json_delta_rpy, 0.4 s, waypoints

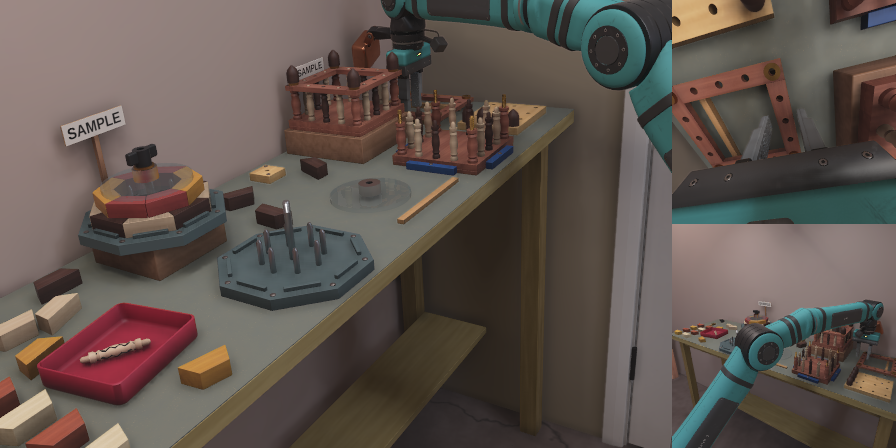R 994 -117 903, 0 0 -100, -28 96 0, 36. Camera -127 950 1324, 73 -55 -41, -63 -77 -9

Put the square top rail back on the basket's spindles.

{"arm": {"position": {"x": -0.6, "y": 0.6, "z": -21.3}, "rotation": {"roll": -0.1, "pitch": 0.0, "yaw": 0.9}}}
